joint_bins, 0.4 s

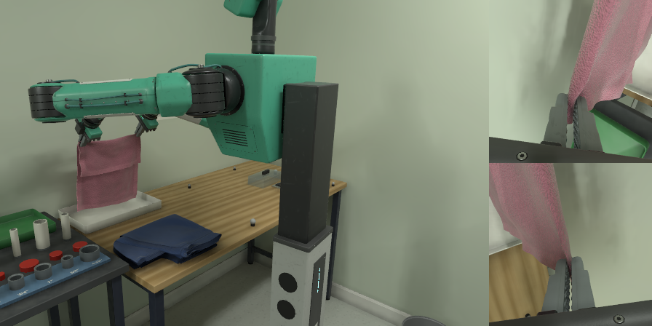R joints 55 17 -52 88 19 -86 -40, 763 -86 360, 66 -4 -75, 75 -2 66, 4. L joints 84 37 -95 90 48 -56 -24, 778 177 360, 67 -7 -74, -74 1 -67, 8. Torso joints 851. Base. Camera -574 985 702, 55 -79 -27, -81 -58 3

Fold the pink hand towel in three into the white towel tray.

127 132 132 155 134 105 135 4 137 139 131 154 136 108 129 12 128 128 128 128
